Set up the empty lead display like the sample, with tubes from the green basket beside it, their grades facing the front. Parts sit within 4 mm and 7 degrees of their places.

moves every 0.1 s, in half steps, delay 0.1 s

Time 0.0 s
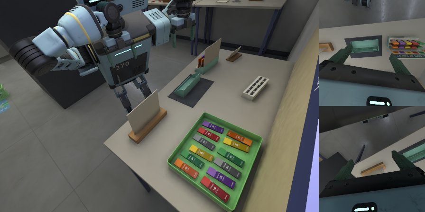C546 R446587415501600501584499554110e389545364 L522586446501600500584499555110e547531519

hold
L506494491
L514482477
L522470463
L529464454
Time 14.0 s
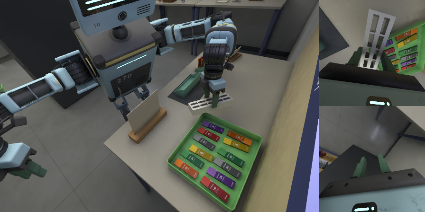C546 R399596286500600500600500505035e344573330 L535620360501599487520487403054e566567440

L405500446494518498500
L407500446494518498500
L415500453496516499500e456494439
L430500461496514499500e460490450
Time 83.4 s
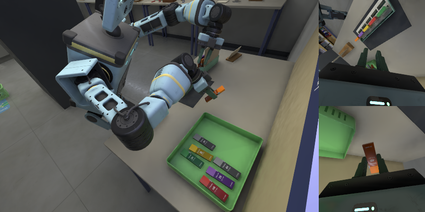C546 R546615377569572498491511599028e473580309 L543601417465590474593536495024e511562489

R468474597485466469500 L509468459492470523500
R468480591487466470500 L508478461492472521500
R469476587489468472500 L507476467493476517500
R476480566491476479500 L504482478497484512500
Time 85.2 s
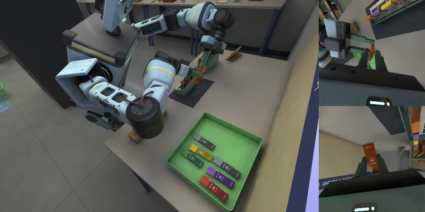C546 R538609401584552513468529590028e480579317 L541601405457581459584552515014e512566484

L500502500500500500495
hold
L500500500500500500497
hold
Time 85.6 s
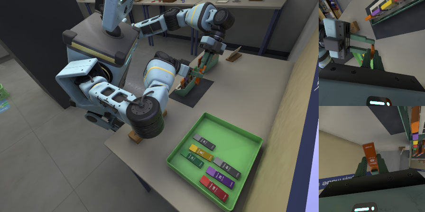C546 R538609401584552513468529590028e481580317 L541601405457581459584552515009e512566484

R500500500500500500510
hold
hold
hold
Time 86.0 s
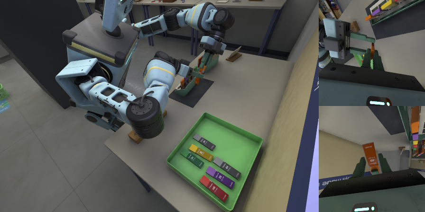C546 R538609401584552513468529590038e481580317 L541601405457581459584552515008e512566484

R498498499
R488492497 L506504500
R478488490500502500496 L510508503499500498500
R484498459504510509500 L490502514498510483500
R496512429509520519500 L464492526498522468500
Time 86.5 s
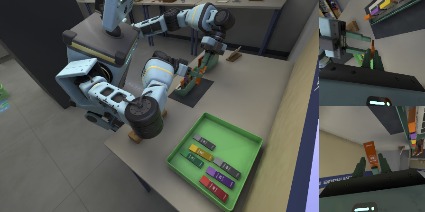C546 R535607399584553513469528591034e478579314 L542603406459581459585550514008e512565486

R502520407512526524500e449498451 L447486536496528462500e494452585
R502524401512528526500e444498452 L440488538497530458500e488454584
R503524395512528526500e443500456 L437490541497532456500e483456580
R503526397512528526500 L433492542495534455500
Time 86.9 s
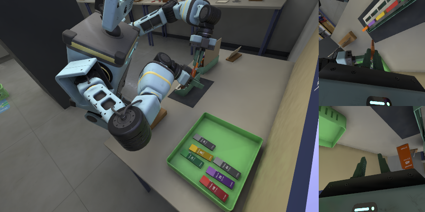C546 R535612379575566502483516597034e466579304 L530600413477590464597522494008e510556504

R503524397512530526500 L434494545496534453500
R502524399511530528500 L434496545496534453500
R502524399511530528500 L440508540497532458500
R500524399512530526500 L448522532498530462500e477482546
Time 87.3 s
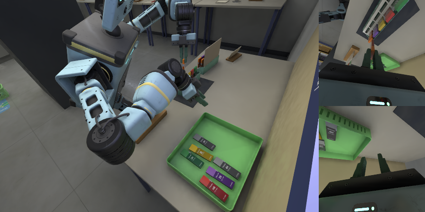C546 R536617357560580494503505600034e456580298 L517599422501593464594487470008e504550519

R501522397512528526500 L465542515498524468500
R502520399512528526500 L481556501498518477500
R502522399511530528500e487494494 L491562494499514481500
R502524401511528528500 L496558493500512485500
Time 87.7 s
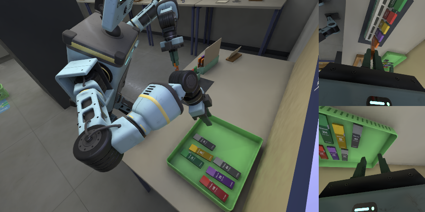C546 R536622334541591491524498597034e451581295 L510608424515591461583467455008e504551522

R502520401512528526500 L497538495499508489500
R499522402512530526500 L498516499
R499520402512530526500
R501520403512528526500
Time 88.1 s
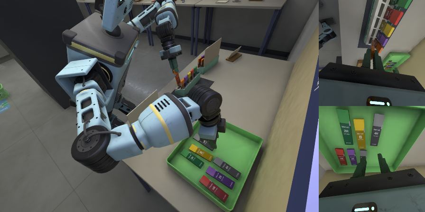C546 R536626313520598494545496589034e452581296 L510615424520589460578461452008e505553521

R502520407512528526500
R500518413510526523500
R499512440506518516500
hold
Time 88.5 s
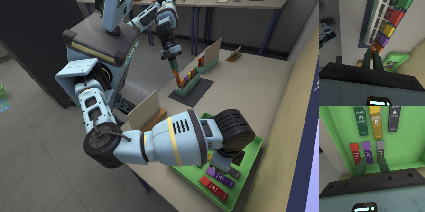C546 R536631293501600501563499578034e459582299 L510615424520589460578461452008e505552521

R501500496
hold
hold
R500500500
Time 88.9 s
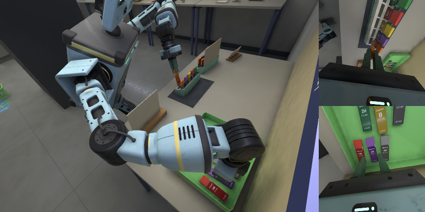C546 R536631292500600500563500578034e460582300 L510615424520589460578461452008e505552521

hold
hold
R505530497 L501508498
R509558496 L501514498
R509566498 L501518498
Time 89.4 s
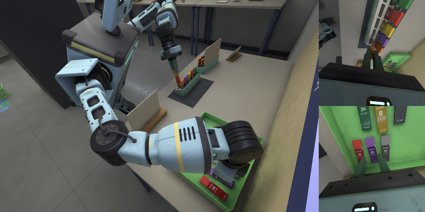C546 R537638292500600500563500578034e460584300 L510617423520589460578461452008e505553521

R504552501 L500514500
R499532502 L497508503
R500514500 L499502504503502503500
L507500496514504508500e503488474
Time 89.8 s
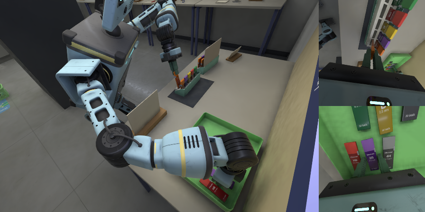C546 R538644292500600500563500578034e461587300 L509618424519590460578462451008e506554521

R500502500500500500493 L513498483527506515500
L513504474535506518500
R501500498500502500493 L511512474535504516500
R500500500 L509520475534502511500
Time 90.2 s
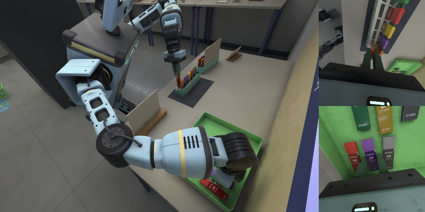C546 R538644292500600500564500577028e461587300 L512620419505599485580487441008e508552505

L506526479531502508500
L504526485523502506500
L503522490514500502500e500504461
L501514496506500500500e499500481
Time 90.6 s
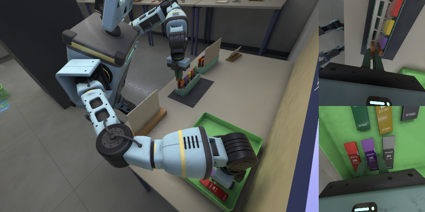C546 R538644292500600500564500577028e461587300 L513625416501600499579499439008e509554491

Le499498496
hold
hold
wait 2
L500500500500500500505
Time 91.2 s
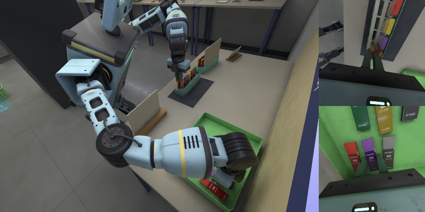C546 R538644292500600500564500577028e461587300 L513625416501600500579499439008e509554491

hold
hold
hold
R500480500502502499500 L505486495498496501500
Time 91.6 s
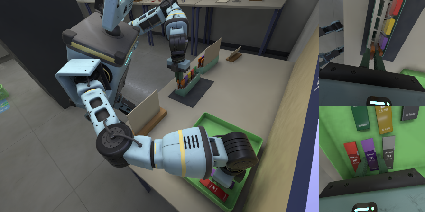C546 R538644292500600500564500577028e461587300 L513625416501600500580499440013e509554491

R501444502508506494500 L513460489491490504500
R508422517518514486500e482472489 L527450478481480507500
R514420539530524479500e475474485 L541464463470468513500
R524436566536530472500e467492483 L552478454462460517500e509524521
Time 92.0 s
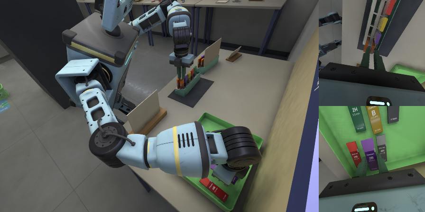C546 R539630296511599512571484569028e457582298 L519617411497599486588496452013e510555494

R533458592537530470500 L556482453462458517500
R536472605536530472500 L556478453462458517505
R537476609538530473500 L556480453460458516500
R538474607539530471500 L558478453461458514500
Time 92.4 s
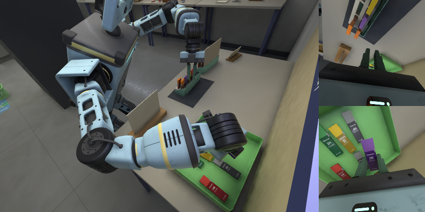C546 R548622320539585535577449539028e451585295 L533612400494588453599500487018e512561498

R538474607537530470500 L558478453461458514500e508528510
R538474605537530470500 L558478453460458516500e507526506
R538472605537530470500 L559476456460460516500e504524507
R537474601536530472500 L558478460463460515500
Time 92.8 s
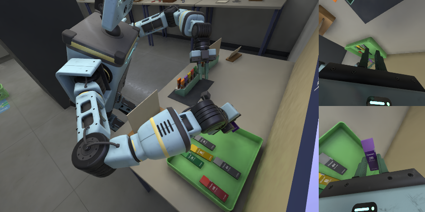C546 R555617340561566543570429510028e448588294 L544608391501573432599510513018e513567499

R535474594534528474500 L556478461465462514500
R531478587531526475500 L551480464467466514500
R527476578529524477500 L551482466470468513500
R524478573528522481500e532552521 L548484467470468513500
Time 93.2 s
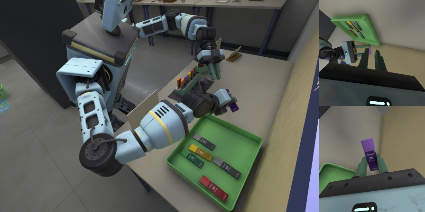C546 R561611359580543542555419479028e452591296 L556603384515555418591526534018e514572498

R518482550521516485500e524556519 L539494463477476508500
Re510532511 L526510457488486505500
R502496501 L514514462
L506510479498498499493
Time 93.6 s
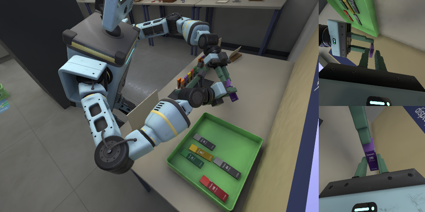C546 R564609366585534540548418469028e455599298 L562604375523547415585534541017e514575490

L503506495
L502502501500500500496
L500500500
L500500500500500500497
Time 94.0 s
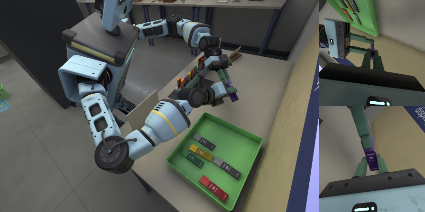C546 R564609366585534540548418469028e455599299 L562605375523546414585534541008e514576490

hold
R500500500500500500510 L502500501
hold
hold
hold
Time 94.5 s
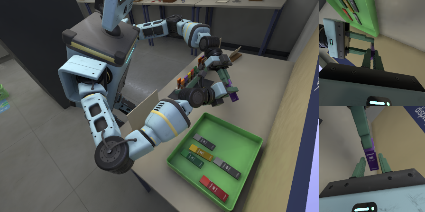C546 R564609366585534540548418469038e455599299 L562605375523547414585534541008e514576490

hold
R491496495 L504502501
R478492490500500500497 L511504505
R471500478492494506500 L500502523506506493500
R470516463479484515500 L476498545514514487500
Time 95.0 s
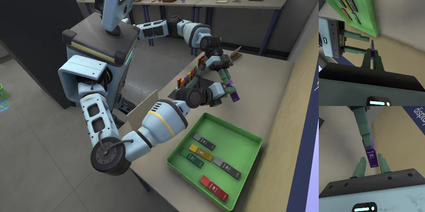C546 R560609363584537541550418471035e451597296 L563605377522548415586532540008e514577491

R471522453472476521500 L459494561519520482500e499466560
R467528446467470524500 L449492573525526478500e494458569
R463532438464468528500e493484496 L442490580527528476500e489458574
R460532433461466529500e497480497 L439488583528530474500e485460573
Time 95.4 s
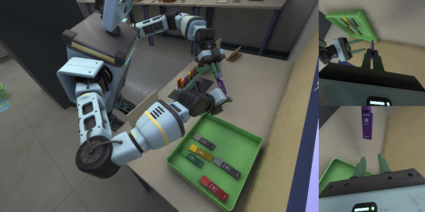C546 R553614351567560543566425501035e447590294 L553603391516558421595512528008e513568505

R455536434460464533500e506480502 L436494584528532474500e480462569
R458530431461464531500e512482503 L434490584528532474500e478464567
R459532429459466530500 L433492581530530475500e473462561
R459532429459466530500 L433494579530530475500
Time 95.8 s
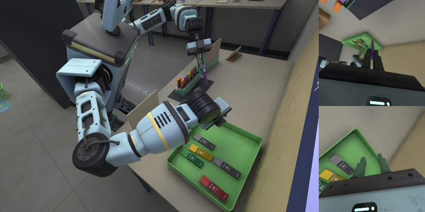C546 R544621336540584536576447539035e449586294 L539601409512571431599489506008e508560520

R458532425459466530500 L431494581530530473500
R460528423459466530500 L431492581528530472500
R462528426459468530500 L431496579528530474500e464466550
R463526428461470529500 L433504571530532475500
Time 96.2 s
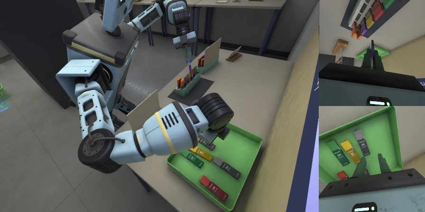C546 R535627320513598515570480569035e453584296 L524600426514582444594471481008e501554532

R468522435467472524500 L441516559529530477500
R481514462479484515500 L464538528524524480500
R495506486 L486556496519518484500
L496562484516516488500e521502460
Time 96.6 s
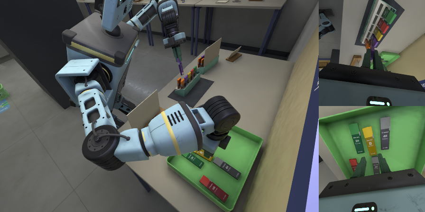C546 R530630311500600501562500579035e455584297 L515607432518588457583463459008e499551532

R502502501498500499500 L498554485513514489500e518502463
L498532491e510500478
hold
R500498500
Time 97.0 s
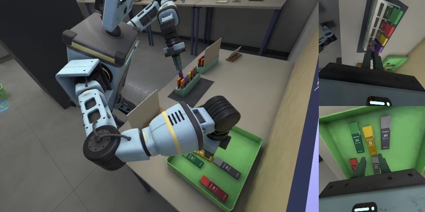C546 R531630311500600500562500579035e455584297 L515615430520590461578461452008e502551527

hold
hold
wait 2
R501532504 L500508500
R500560506500498500500 L500518500
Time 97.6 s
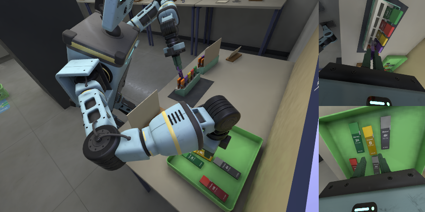C546 R531633312500600500562500579035e455585297 L515615430520590461578461452008e502552527

R501566504 L500520500
R502552501 L499514502498500499500
R500534500 L497508505
R499514502e498498499 L498502506502500501500
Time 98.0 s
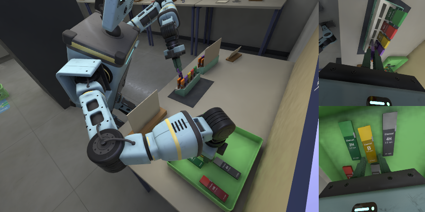C546 R531644312500600500561500579035e455589297 L515618431520589460578461452008e502553528

R500504500 L505500495514504508500
R501500498500500500493 L513500483527506515500
L515504475535506518500
R500502500500500500493 L513510474535504516500
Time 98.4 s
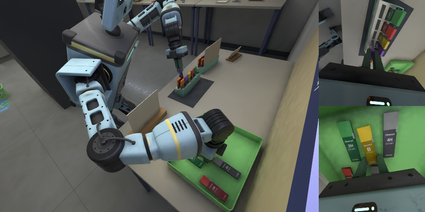C546 R531644312500600500561500579029e455588297 L517619427509597478580480443008e506552517

L509520475534502513500
L506528479531502508500
L504526485524502504500e505500435
L503522490514500502500
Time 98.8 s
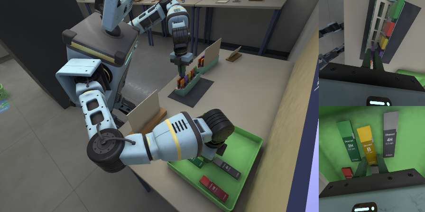C546 R531645312500600500561500579028e455588297 L518624424502600497580496440008e509552500

L501512496
L500504500502500501500
hold
hold
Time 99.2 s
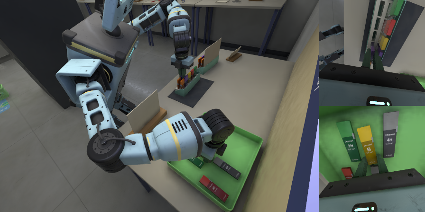C546 R531645312500600500561500579028e455588297 L518625423502600500580499440008e509552497

L500500500500500500505
hold
hold
hold
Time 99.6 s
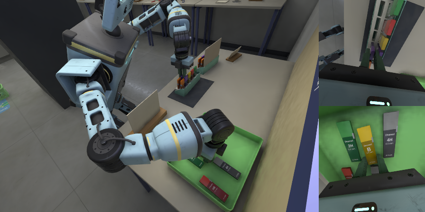C546 R531645312500600500561500579028e455588297 L518625423502600500580499440013e509552497

R500496500502500499500 L502496499498498499500
R500466500505504495500 L508472492493494502500
R503432505511510490500 L515448483488488505500
R511418520523520483500 L527450470477474510500
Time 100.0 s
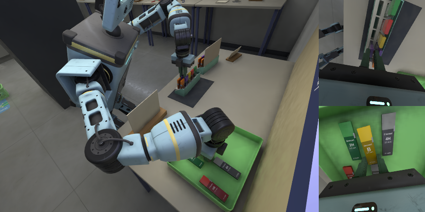C546 R531637313504600504564495577028e453586296 L520620422500600496583497444013e508552499

R521426537533528476500 L539468456467464516500e506516518
R536446557536530472500 L546478450462460517500e507522519
R545464572538530473500 L549478449460458516505e510528517
R549472579538532473500 L548476451460458516500e510532517
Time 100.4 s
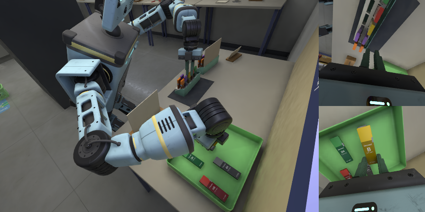C546 R539624326528592529575460553028e449585294 L531613410494593465597497475018e510556502

R547474579539532471500 L548476451460458516500e509530515
R547474581539532471500 L548474451460458516500e507526512
R549472579539532471500 L550474451460458516500
R550472577537532470500 L552474452460458516500
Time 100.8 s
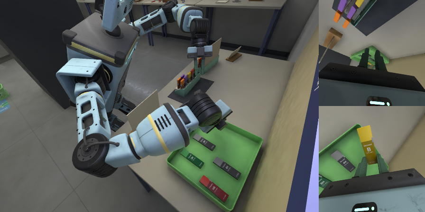C546 R548619341551575541574437524028e448588294 L540608401498581441600504502018e512562505

R548472575537532470500e505512503 L554474452460460516500
R547472573537532470500e511510505 L554472454460460516500
R545472570536532472500 L551472458462460517500
R541474565534528474500 L548476459465462515500
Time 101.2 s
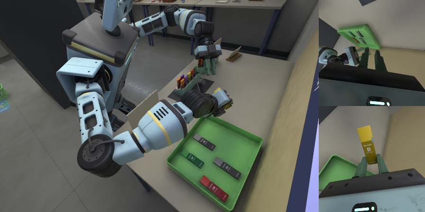C546 R560612359577547543558420484028e450591295 L553601391512558420592523531018e513568504

R538472560531524475500e530548520 L548476459465464514500
R525482540523518483500e522550518 L538494458475474510500
R511494513 L524510457489486503500
L512514464
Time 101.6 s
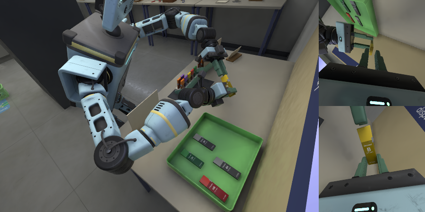C546 R564609366585534540548418468028e455599298 L560601382522547415585534541018e514570498

L506508479498500499493
R500500500
L500502500500500500494
L500500500500500500496
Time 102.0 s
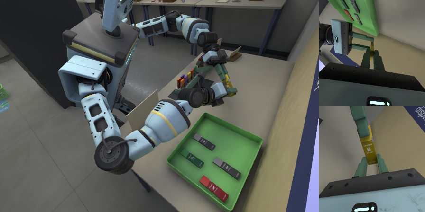C546 R564609366585534540548418468028e455599298 L561602380522546414585534540009e514571496

hold
L500500500500500500497
R500500500500500500510 Le501488498
L500500500
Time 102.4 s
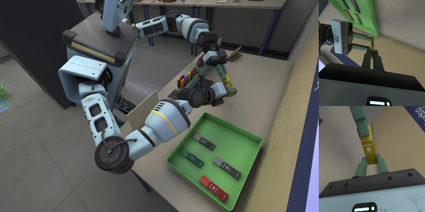C546 R564609366585534540548418469032e455599298 L561602380522546414585534540008e514571495

hold
hold
R500500500
R490496497 L506502502
